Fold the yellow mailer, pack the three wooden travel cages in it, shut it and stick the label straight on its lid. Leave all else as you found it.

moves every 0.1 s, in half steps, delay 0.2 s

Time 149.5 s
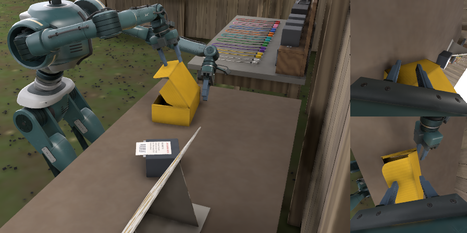C528 R497640621533594492591466477056e443583560 L531680620483571431482429432040e475632694

hold
R494506502500498500500 L492500503500498500500e498496521
R488514504 L483500508500496500500
R481528504500498500500 L482500509
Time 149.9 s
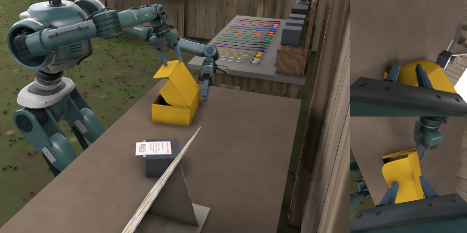C528 R497640621533594492591466477056e443584560 L530680621483571431483429432040e475632696

R479542506 L485500504
R490554503 L493500500
R502560499
R512562496e508526504
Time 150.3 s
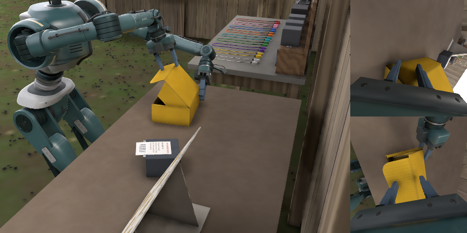C528 R493648622533594492591466478057e443587559 L527680622484571431484429431040e474633701

R519556496499500498500
R522538496498500494500
R519524496498500491500
R515522496
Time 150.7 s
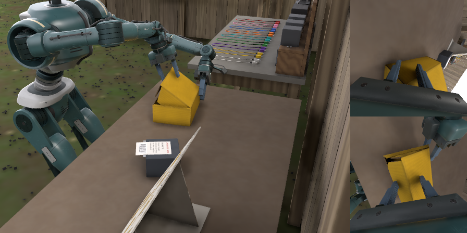C528 R496659622534594492591465478057e445592560 L527680622484571431483429431040e474632701

R509530498
R504534499
R502534499501500502508
R493526500504500515500
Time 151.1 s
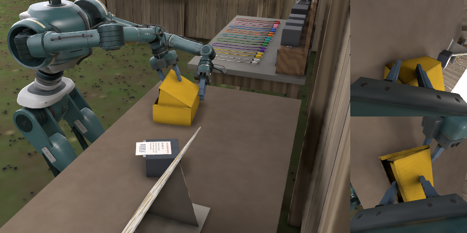C528 R497664621537593491590462479058e445595560 L527680622484571431483429431040e474632701

R485518504507502530519
R482514503509502536500
R481514504509500536508
R482516503508498531500
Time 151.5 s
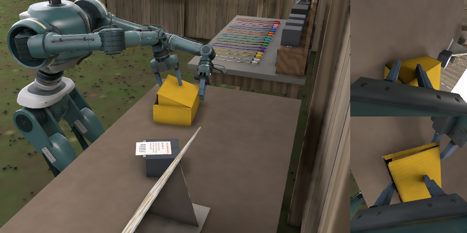C528 R495667622522597495595478477078e446599561 L527680622483571431483429431040e474632701

R487516502507500527500
R491518502506500521500
R496518501504500515500e502508513
R498516501e503506510
